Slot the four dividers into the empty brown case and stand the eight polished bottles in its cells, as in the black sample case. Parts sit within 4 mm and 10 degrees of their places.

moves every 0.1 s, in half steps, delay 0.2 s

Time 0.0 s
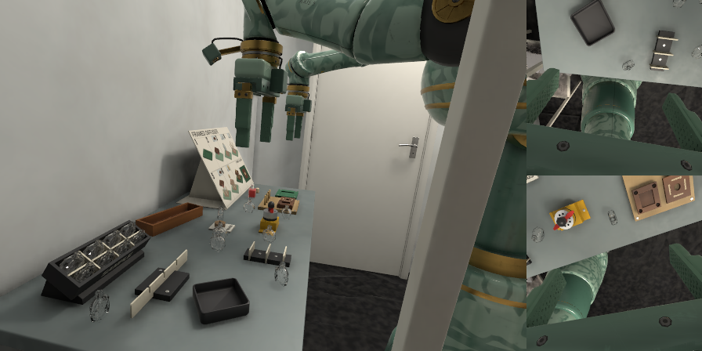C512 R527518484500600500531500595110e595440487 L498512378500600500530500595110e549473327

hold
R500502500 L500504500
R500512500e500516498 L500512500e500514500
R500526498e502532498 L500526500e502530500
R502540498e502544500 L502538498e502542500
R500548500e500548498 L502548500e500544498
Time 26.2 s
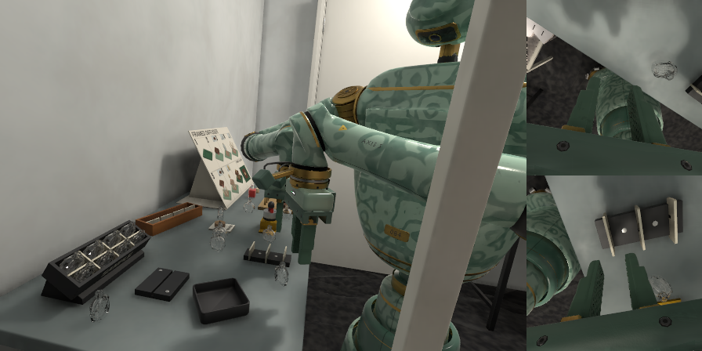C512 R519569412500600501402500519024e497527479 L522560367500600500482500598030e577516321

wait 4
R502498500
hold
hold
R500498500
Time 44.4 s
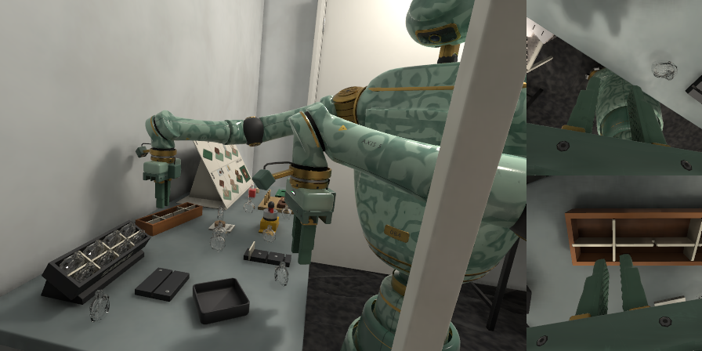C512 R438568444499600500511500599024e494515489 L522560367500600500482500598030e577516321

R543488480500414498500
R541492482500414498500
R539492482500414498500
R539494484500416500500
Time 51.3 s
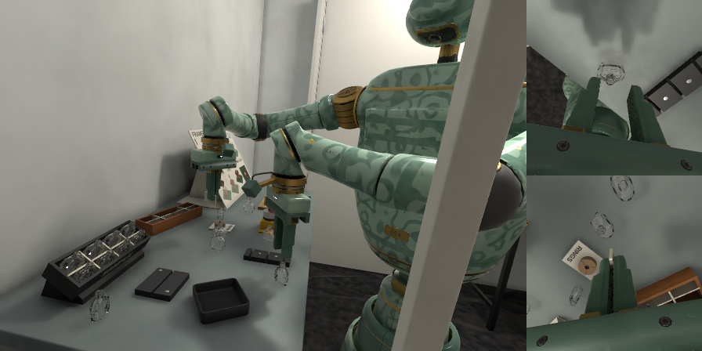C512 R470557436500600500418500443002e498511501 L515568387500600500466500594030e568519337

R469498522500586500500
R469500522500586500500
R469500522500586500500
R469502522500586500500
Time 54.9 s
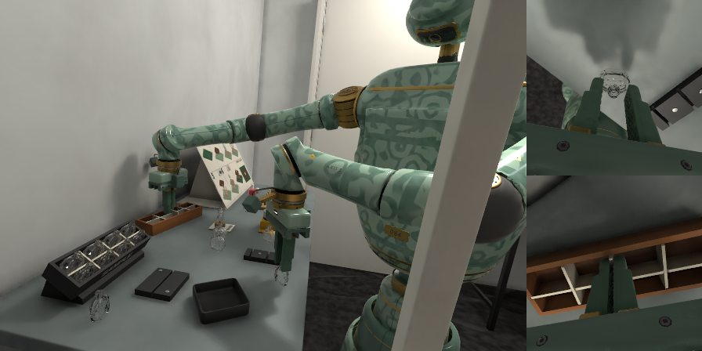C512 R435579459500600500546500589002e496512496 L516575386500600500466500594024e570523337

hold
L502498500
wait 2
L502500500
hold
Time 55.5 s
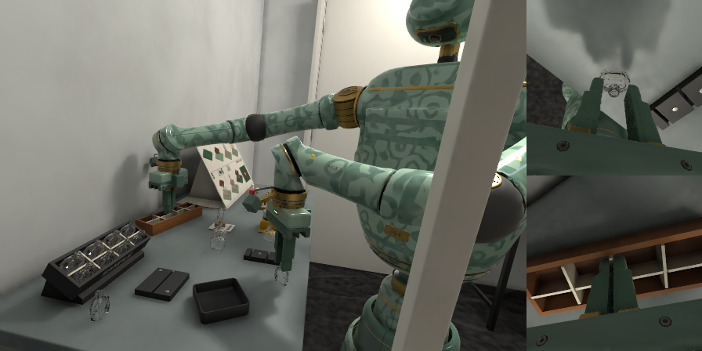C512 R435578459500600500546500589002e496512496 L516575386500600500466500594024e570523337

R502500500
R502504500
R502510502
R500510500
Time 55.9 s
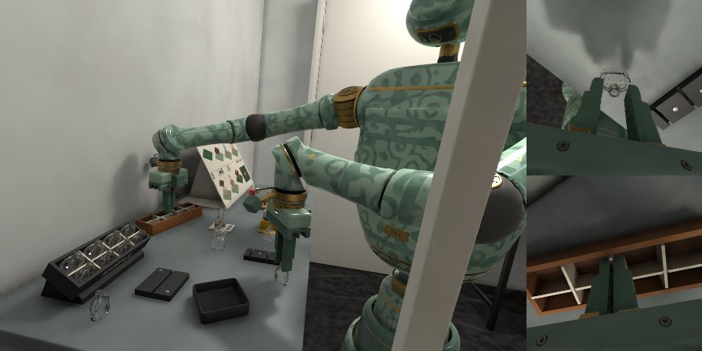C512 R435579459500600500546500589002e496512496 L516575386500600500466500594024e570523337

R500506500
hold
hold
R502500500500500500512 L500498500500500500476
hold
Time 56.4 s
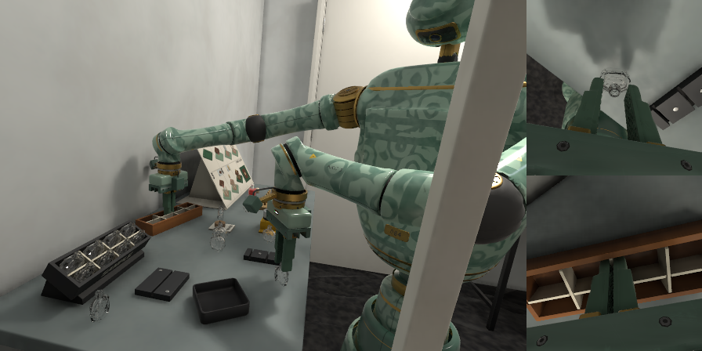C512 R435580459500600500546500589002e496513496 L516575386500600500466500594024e570523337

hold
R500500500 L502500500
R500488500 L502488500
R500466500 L502468500
R506446494500498500500 L500448492
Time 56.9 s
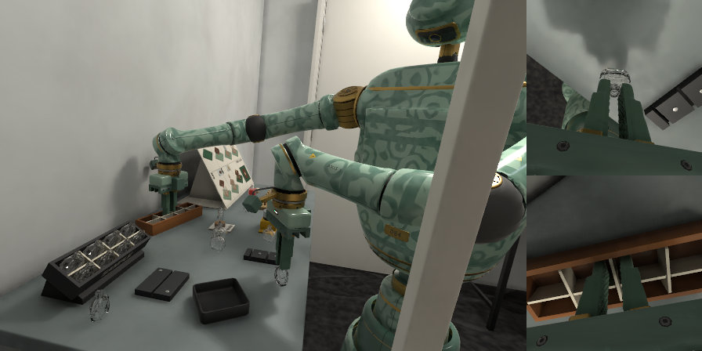C512 R435581459501600500546500589014e496513496 L516575386500600500466500594011e570523337

R519436487500494500500 L501436478500498500500
R537434472500486500516 L502432452e506462458
R556436455500472498500 L506434422500498500500
R571446442500460498500 L507444396502496500500
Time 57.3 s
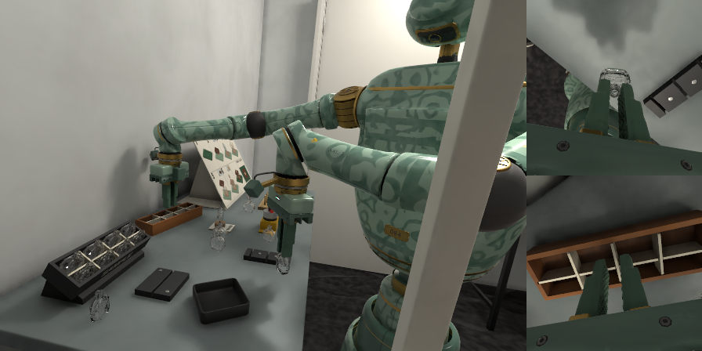C512 R438569457500600500543500590014e496508500 L516564383500600500465500594011e569515331

R577456436500452498500 L506456380500494500500
R579468436500450498500 L506468376500494498500e545482438
R579476436500446498500 L506476374500494498500e547490446
R579482436500444498500 L507486372500492500500e549496450
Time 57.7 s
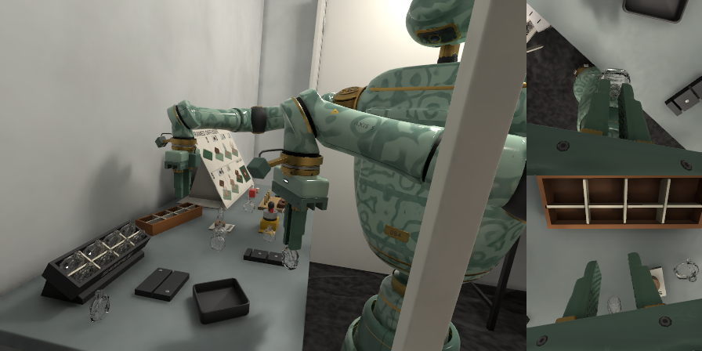C512 R450560447500600500520500598030e497506502 L517554364499600501463499593011e575510320

R581488434500444498500 L507494370498492500500e546498458
R584492432500446498500 L508500378498494500500e540504468
R584496432500448498500 L506506390
R581500434500452498500 L504514414498498500500
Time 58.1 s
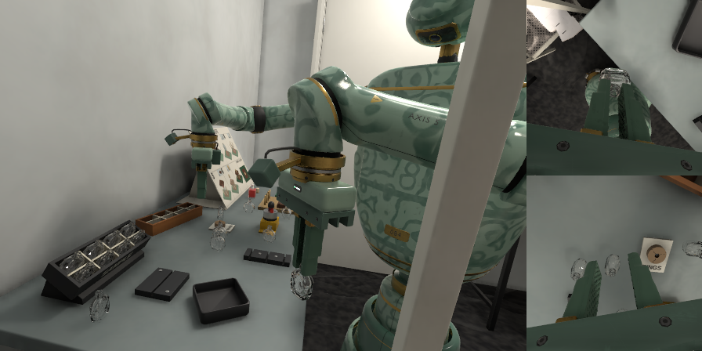C512 R466556433500600500481500598030e495506499 L519550337500600501458499591011e585509310

R577506440500462498500 L503522444
R563512451498474498500 L501520472
R542520466498486500500 L503510490
R525520481500494500500
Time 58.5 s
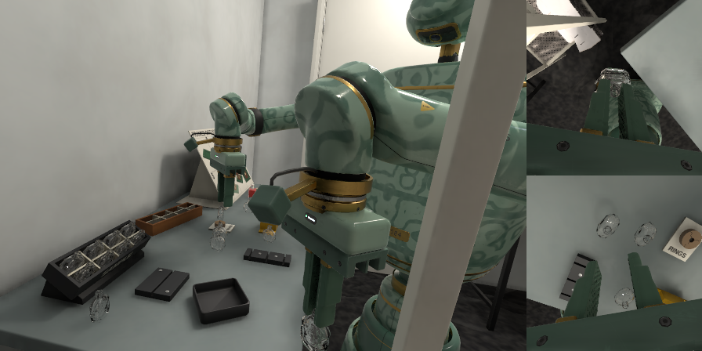C512 R485556418500600501448500585030e492509488 L520554318500600501456499590011e590511306

hold
hold
hold
hold
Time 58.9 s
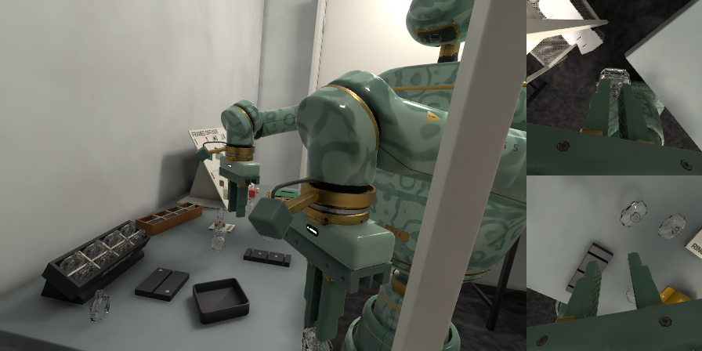C512 R489559415500600501444500583030e492511486 L520555317500600500456500590011e591511306

hold
B501500496
B502499487
B504499477
R500500502 B506498468
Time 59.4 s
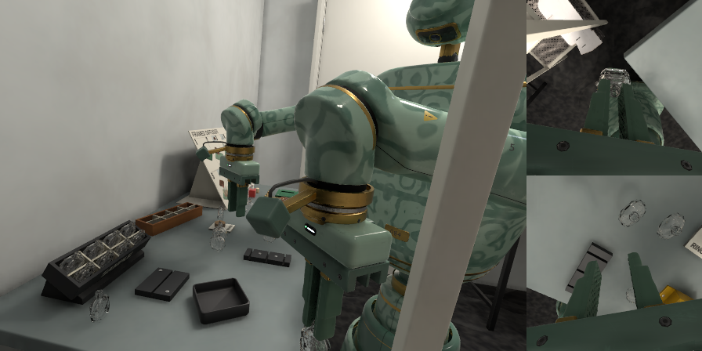C512 R489559416500600501445500583030e492511486 L519554318500600500457500590011e590511306

B507498459
B509497451
B510497443
B511496436
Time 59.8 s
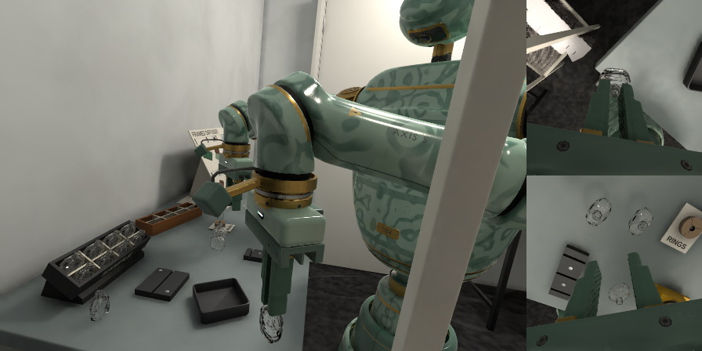C512 R485559428500600500453500588030e496511496 L505555328500600500467500594011e577511308

B513496430
B514495425
B514495420
B514495418
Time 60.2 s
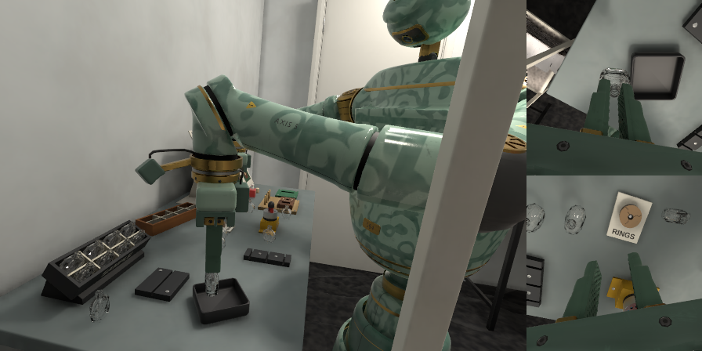C512 R483559454500600500474500597030e509511521 L480555352500600500488500599011e544511319

B515495417
L502498500 B515494414
B515495416
B515495418
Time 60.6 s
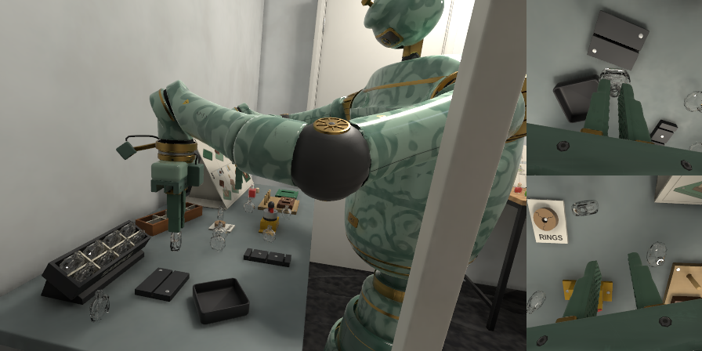C512 R486559480500600500495500600030e523511537 L462554381500600500509500600011e521511332

B514495420
B513495425
B513496429
B512496435
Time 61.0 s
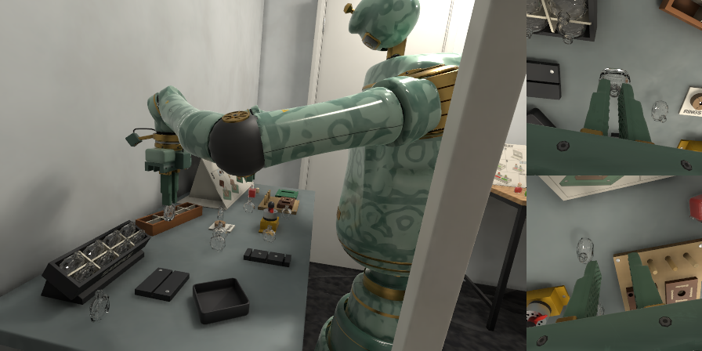C512 R496559508501600500519500598030e546511554 L449555417500600500533500595011e494511356

B511496441
B509497449
B507498457
B506498466
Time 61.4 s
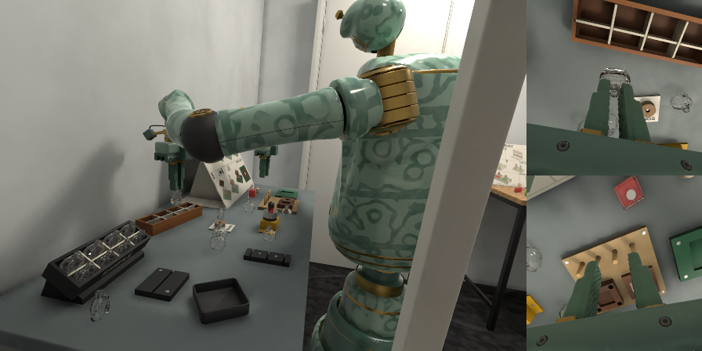C512 R509559529501600500538500592030e570511565 L445555449500600500551500586011e475511384

B505498475
B503499485
B501500494
hold
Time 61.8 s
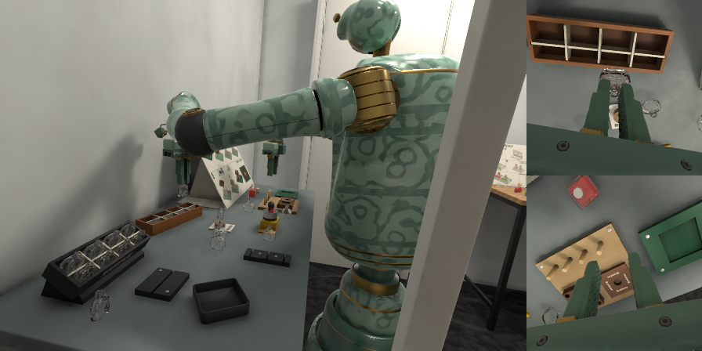C512 R515559536501600500545500589030e578511568 L445555462500600500557500582011e470511393

hold
hold
L500500500
L498510494
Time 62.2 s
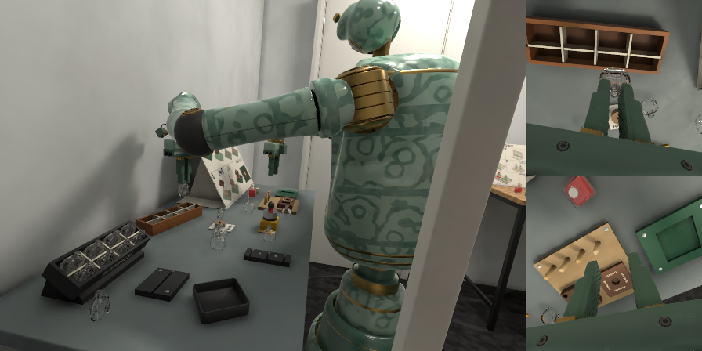C512 R515559536501600500545500589030e579511568 L445555462500600500558500582011e470511394

L499520490500498500500
L499526490
L500526496500498502500
L500516498
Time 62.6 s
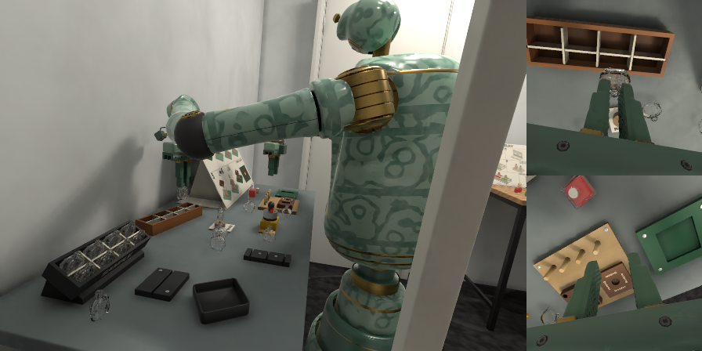C512 R515559536501600500545500589030e579511568 L445558460500600500557500582011e470513393

hold
hold
hold
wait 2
L500500502
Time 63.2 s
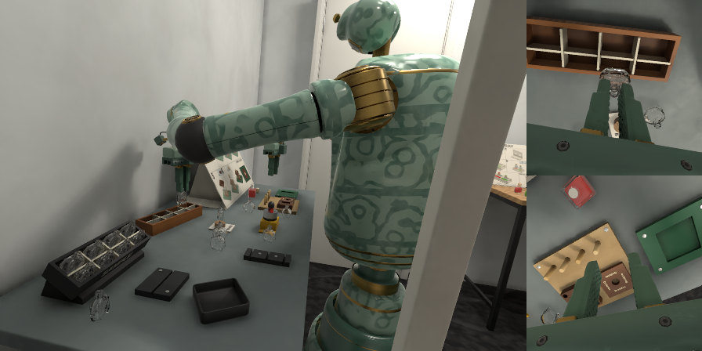C512 R515559536501600500545500589030e579511568 L445560460500600500556500583011e471515393

hold
hold
L502498500
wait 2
L500508500
L502518500500502502500
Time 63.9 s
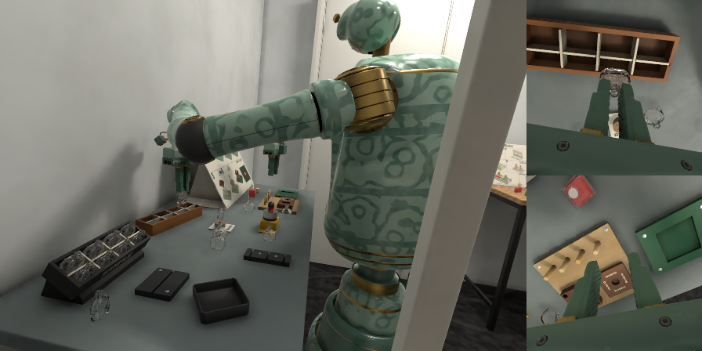C512 R515559536501600500545500589030e579511568 L445560461500600500556500583011e471515393

L502526500
L502530500
L500534500
L500534500
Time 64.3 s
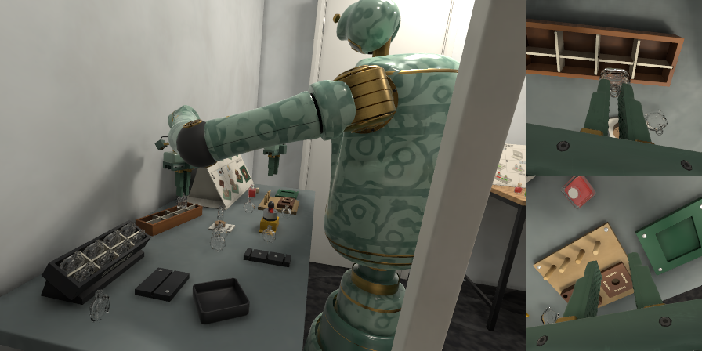C512 R515559536501600500545500589030e579511568 L445566461499600500557501582011e472518393

L500528498
L502524498
L502516500
L502508500
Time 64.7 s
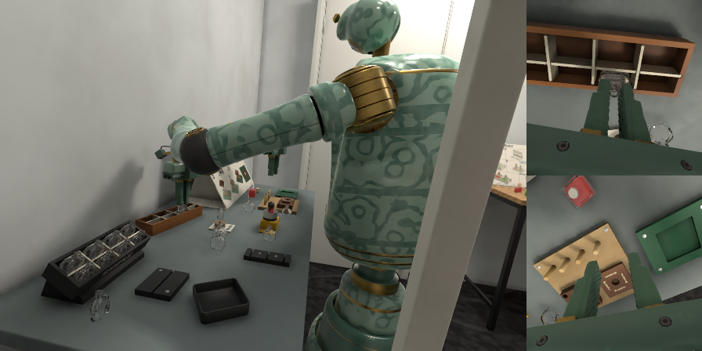C512 R515559536501600500545500589030e579511568 L445572461499600500557501582011e473521394

hold
hold
L500500500500500500510
L500500500500500500508
hold
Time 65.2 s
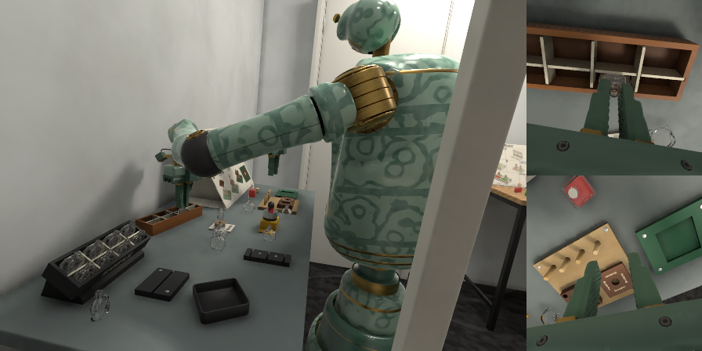C512 R515559536501600500545500589030e579511568 L445573461499600500557501582011e473522394

hold
L502488498
L502470500
L510458503500502500500
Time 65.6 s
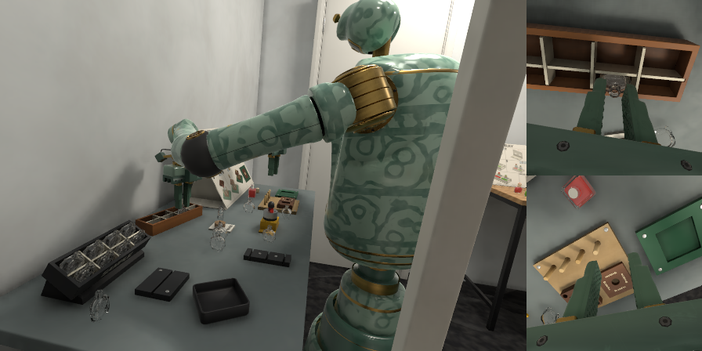C512 R515559536501600500545500589030e579511568 L445573461499600500557501582019e473521394

L526460505500504500500
L551468513500510498500
L577476520500518498500
L597482527500528500511
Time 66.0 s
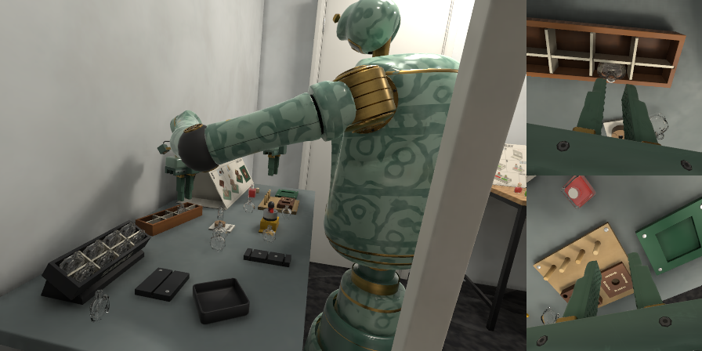C512 R515559536501600500545500589030e579511568 L447566462498600500558501581019e472518393

L605488527498536500500e505506518
L607490529498540498500e507510526
L607494527500542496500
L607496527500546498500
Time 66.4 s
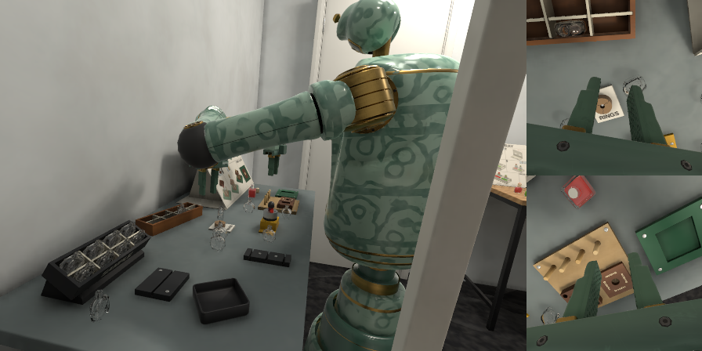C512 R515559536501600500545500589030e579511568 L465562466498600500572501569030e472518394

L607498527500546498500
L605500527500544498500
L607500527498544498500e521512555
L605502527498544498500
